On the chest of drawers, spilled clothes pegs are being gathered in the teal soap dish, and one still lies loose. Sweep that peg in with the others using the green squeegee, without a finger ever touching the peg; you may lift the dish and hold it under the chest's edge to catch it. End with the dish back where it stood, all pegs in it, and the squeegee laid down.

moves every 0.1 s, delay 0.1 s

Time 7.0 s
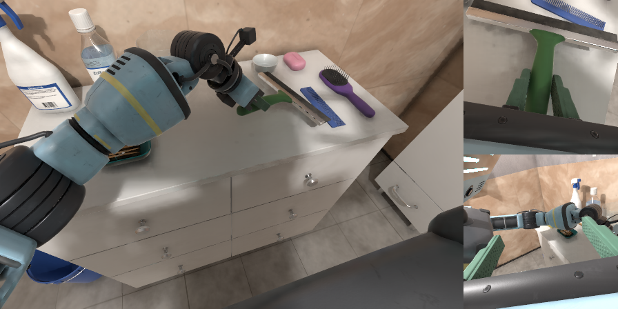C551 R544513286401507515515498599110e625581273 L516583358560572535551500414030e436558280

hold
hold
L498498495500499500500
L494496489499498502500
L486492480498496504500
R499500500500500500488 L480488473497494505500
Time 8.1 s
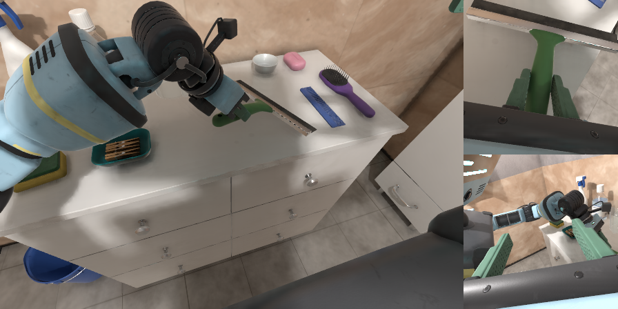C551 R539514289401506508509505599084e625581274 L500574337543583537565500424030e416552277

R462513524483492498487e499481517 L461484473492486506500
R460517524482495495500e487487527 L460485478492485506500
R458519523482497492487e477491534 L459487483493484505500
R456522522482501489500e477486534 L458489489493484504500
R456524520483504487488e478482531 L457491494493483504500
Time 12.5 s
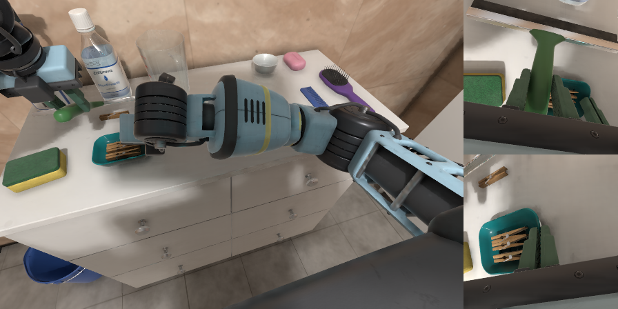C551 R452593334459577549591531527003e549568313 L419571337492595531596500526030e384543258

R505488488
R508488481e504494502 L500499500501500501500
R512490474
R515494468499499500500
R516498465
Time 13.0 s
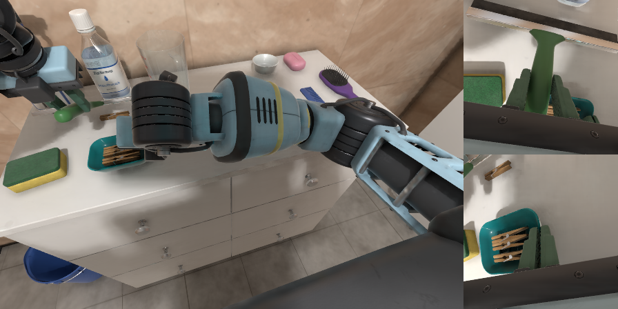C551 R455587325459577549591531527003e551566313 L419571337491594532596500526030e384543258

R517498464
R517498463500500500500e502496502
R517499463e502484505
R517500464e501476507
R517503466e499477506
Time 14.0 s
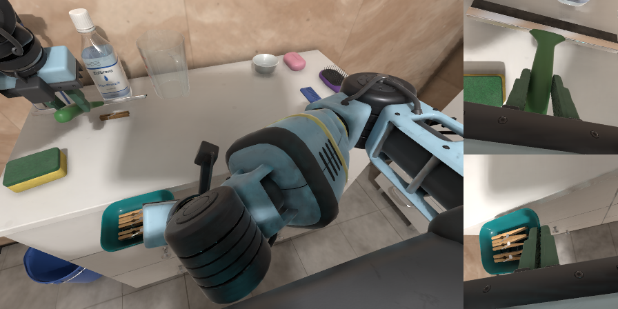C551 R473592291459577549591531528003e553556316 L419571337491594532596500526030e384543258

R510524502
R508521503
R506514503
R504508502
R502504501
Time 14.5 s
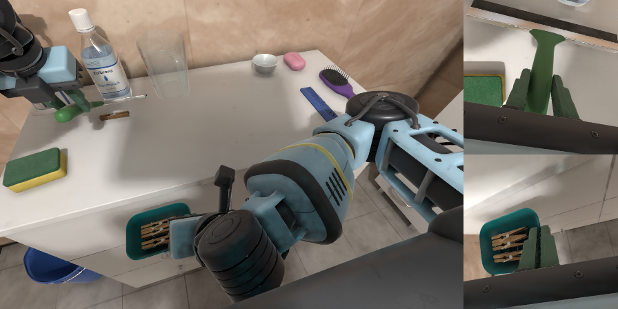C551 R478605291459577548591531528003e559564315 L419571337491594532596500526030e384543258

hold
hold
hold
R500499501 L500503503
R499499504 L500507507
R499498508 L499513510
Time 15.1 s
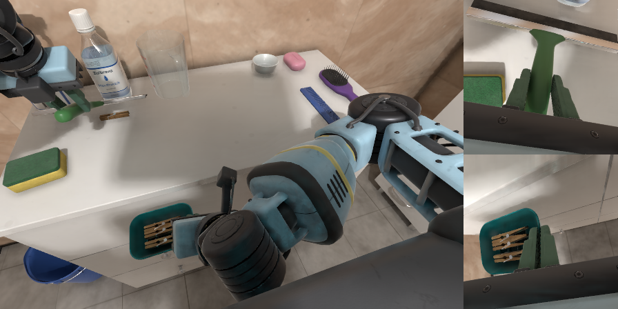C551 R479606292459577548591531528003e561564315 L419571337491594532596500526030e384544259

R500498510 L499518510
R500498511500499501500e509494501 L501518505
R500498511e508493501 L504514500
R500498508 L508508495500501500500
R500498505 L512504491500502500500
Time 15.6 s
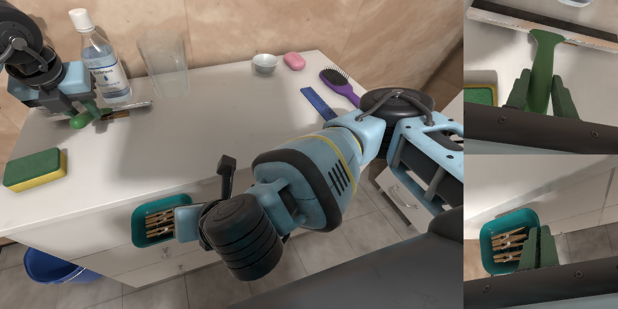C551 R478605297458577548591531528003e564562315 L419580341491594532596500526030e386547260

R500499502 L515501488500502500500
L518500485500502500500
L521499483500503500500
L523499481500503500500
L525499478500502500500
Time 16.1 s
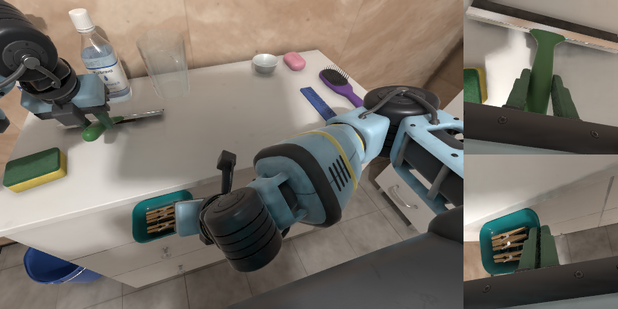C551 R478605299458577548591532528003e565561316 L428581334492594532598500522030e385549259

L526500475499502500500
L526500473499502500500
L525500472499502499500
L524499470e502498502
L522498468497500500500e502489503
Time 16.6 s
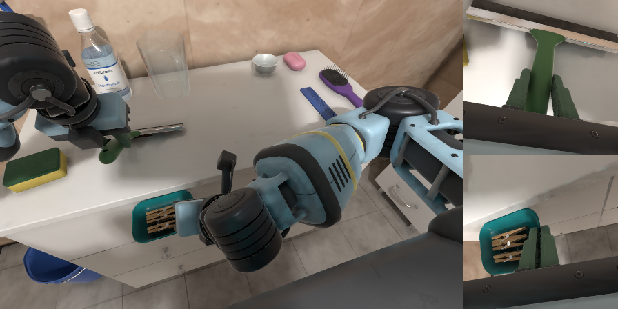C551 R478605298458577548591532528003e565561316 L442581320494595532598500519030e386550259

R500499500 L520496468496499500500e501484503
L518496467495499499500e501481502
L515496468495498499500e500481501
L513496470495497499500e499479500
L511497474496497499500e501485501
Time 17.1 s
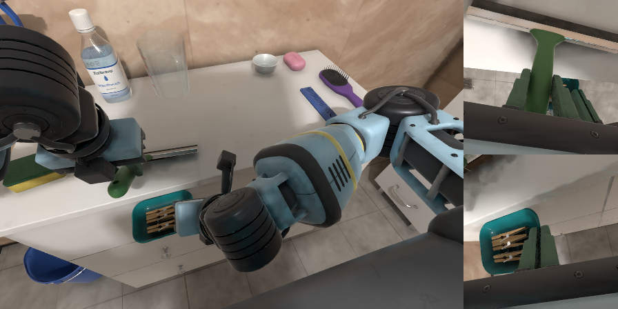C551 R478605299458577548590532529003e565561316 L452579302494596526598501520030e386542261

L508497479497498499500
L505498486498499499500
L503499492
L501500497499499500500
L500500499
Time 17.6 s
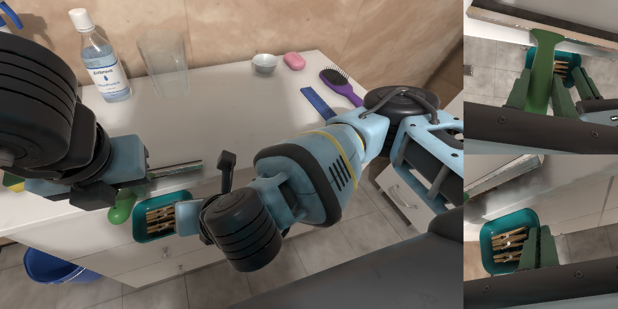C551 R478605298458577548591532528003e565561316 L457578292495598521597500524030e387538261

hold
hold
hold
L501500498
L502499496
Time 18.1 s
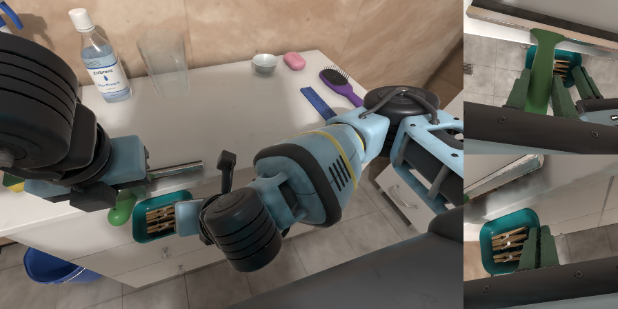C551 R478605298458577548591532528003e565561316 L457578292495598520597500524030e387538261

L503499493499499500500e502495501
L504499491e501490500
L505499490499499500500e503489501
L506499489498499499500e503490501
L506499489498499499500
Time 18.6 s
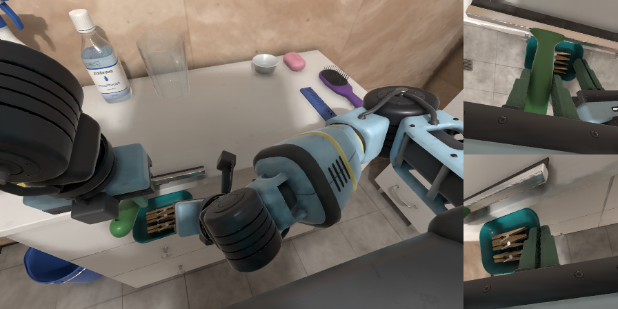C551 R478605299458577548591532528003e565561316 L459578287494598518597501526030e387535261

L505499489
L505499489499498500500
L505499490499498500500
L504499493
L502499496
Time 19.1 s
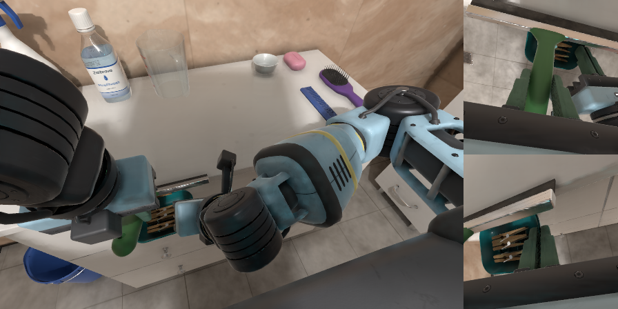C551 R478605298458577548591532528003e565561316 L462577281494599516596501529030e389533262

L500497499
L498495503501500500500
L494493508503501501500
L491493512505501501500
L489494514505501501500
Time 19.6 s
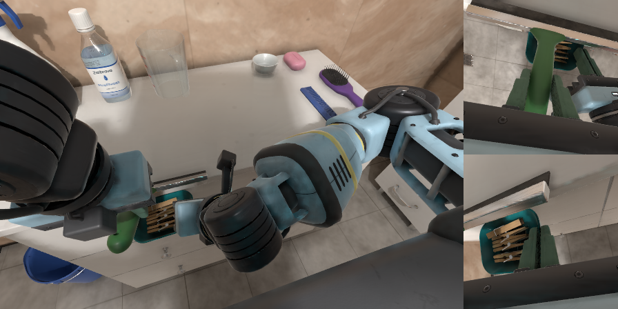C551 R478605298458577548591532528003e565561316 L460575283494598519596501528030e389532262

L489495514505501502500
L492496511505501502500
L495498507
L497499504502500500500
L499500501501500500500
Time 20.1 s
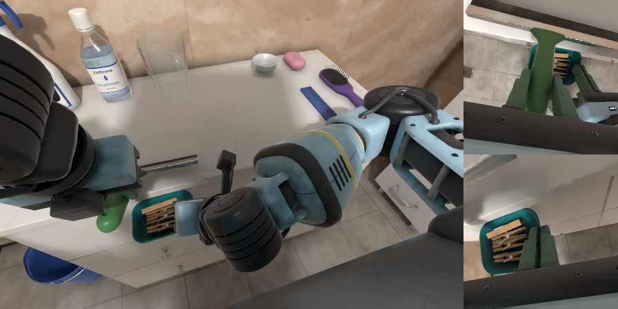C551 R478605298458577548591532528003e565561316 L456573289492596526596501526030e386531259

hold
hold
R500500498 L497497500
R500500495 L492495500500499500500
R500499490 L485492500501498500500
R500498487 L478490501501497500500
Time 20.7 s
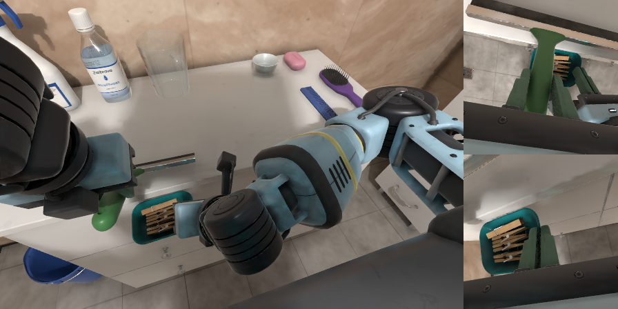C551 R478605297458577548591532529003e565562315 L454572289492596526596500527030e384531258

R498493486 L472488501e482495478
R495487486 L468488502500498501500
R492480489 L466490503
R490475493 L466492504
R487471500e482483503 L466491505501500500500
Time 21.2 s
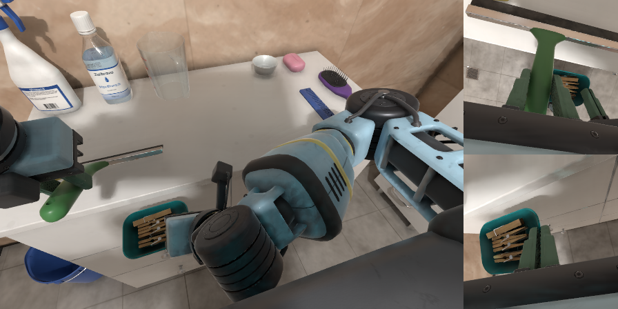C551 R476601291458577548591532528003e557562316 L438568290491596526595501530030e374531247

R486473507e488482503 L466493506e485502474
R485477516e496485502 L465494506501500501500
R484483524e501488501 L466495506
R484491530e505494501 L470497505
R483496533500501501500e505496501 L474497505
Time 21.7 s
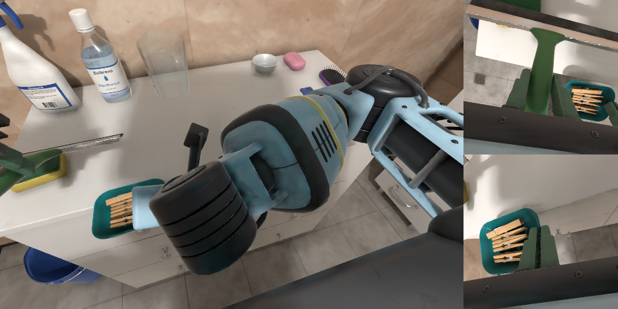C551 R468587297458577548591531528003e553552317 L419563293491596528595501530030e366532233

R483499535e504497501 L482498504
R483501536e501498500 L489499502
R484501537 L495499501
R484501536
R484502534
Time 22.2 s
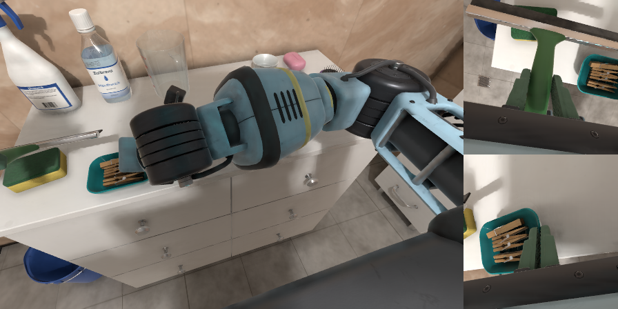C551 R459587316459577548591531527003e554551317 L410562295490596528595501530030e364532228

R485503531
R489505524
R492508518500501501500
R495510511
R497510506
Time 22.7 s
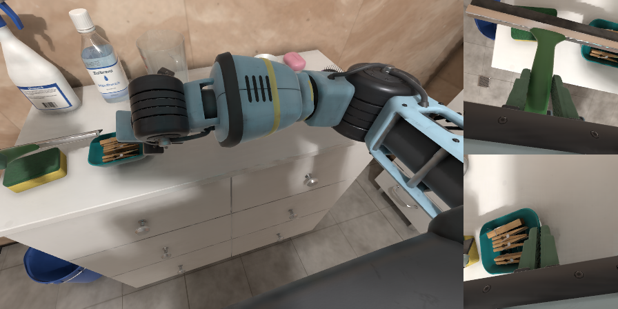C551 R452589332459577548591532527003e551553316 L410562295490596528595501530030e364532228

R499507503e500500500
R500504502
R500501501
hold
hold
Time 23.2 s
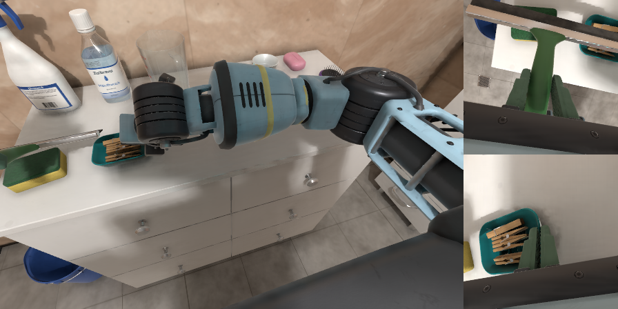C551 R451593334459577549591532527003e551554316 L410562295490596528595501530030e364532228

R500501500500500499510
R500501500500500499508
R500500500
hold
R501498500
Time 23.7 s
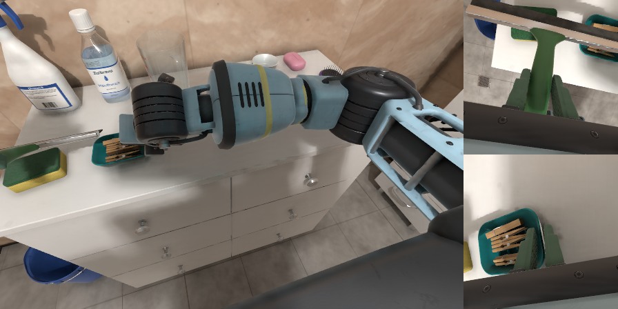C551 R451593334459577549591531527011e551553316 L410562295490596528595501530030e364532228

R502496499
R503492498
R505486498
R509480496500499500504 L503500500501501500500
R514476495500497500500 L509501502501503500500
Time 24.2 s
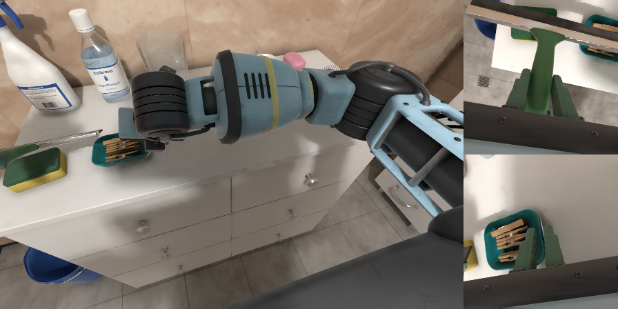C551 R453588333459577549591531527011e552552317 L410562295490596528595501530030e364532228

R522473493500495500506 L519503504502506500500
R530472492500493500500 L530505506503509501500
R537472490500490500505 L541506509504513501500
R542475489500488500500e550487498 L548508512504515500500
R545476488500488500504e552487494 L552509513505516500500e518501532
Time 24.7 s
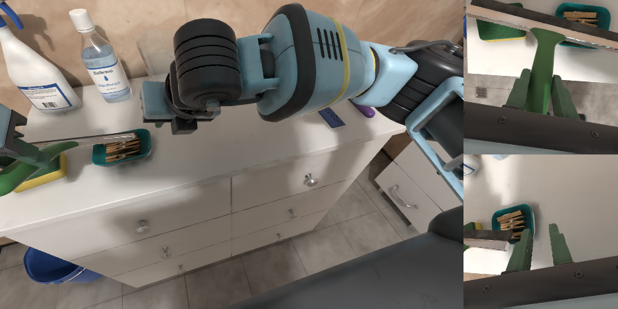C551 R469573328453577543586532539024e567545318 L426565299495594534599501514030e368533235

R545476487500488500500e552489490 L552509515505517500500e521501532
R544476487500487499504 L551508517505518499500e523502532
R545476488500487499500 L551509519505518499500
R546476488499488500504 L550510521506517499500
R546476487499488500500 L550510522506517498500
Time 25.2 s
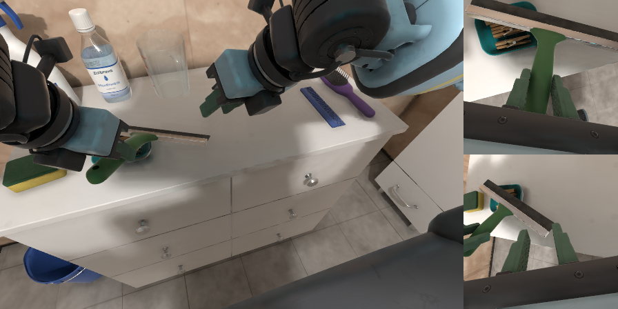C551 R494560321444577531575531558036e595539311 L455570308508591542598501481030e380535254

R542478488500488500500 L549509524506518497500
R537480489500489500500 L547509527505518497500e527510523
R529484492500491499500 L545510529505517497500e528508521
R520489495500494499500 L544511531506517497500
R511495497499497500500 L543511533506517497500
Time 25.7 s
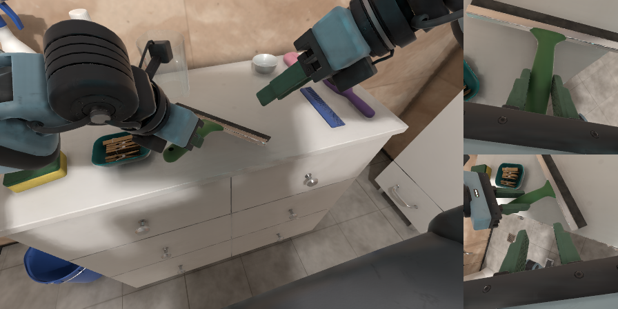C551 R513549316439577520563531571036e616538299 L481576322526586545586500449030e395540268

R504499499 L540511535505517496500
L538510537504516496500
L537511539505516496500
L535511539505515495500
L532511540504514495500
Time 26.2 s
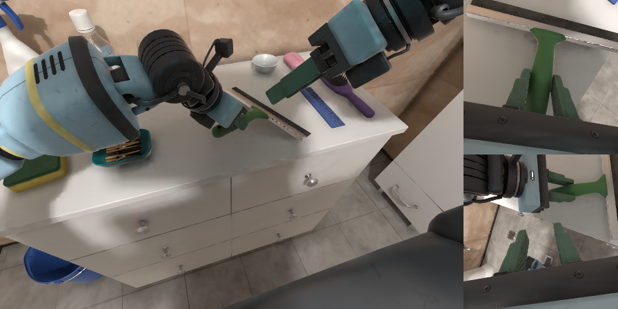C551 R515548315439577518562532572036e619537296 L503583342545580540566500425030e414548277

L527512538503513495500
L521513533503511496500
L514514524503507497500
L508513514502503498500
L503510507501501498500
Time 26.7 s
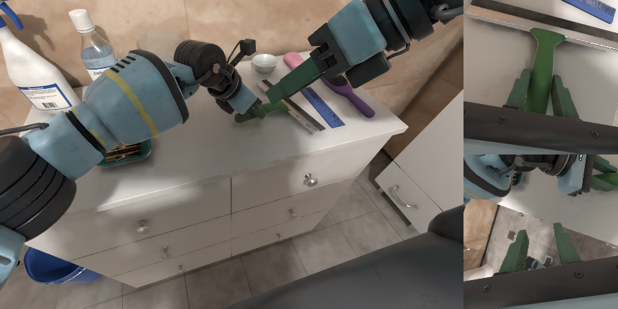C551 R515548315439577518562532572036e619537296 L516590358558575533550500413030e435555281

L500506503
L499504501
L499502500500500500500
L499501500
hold
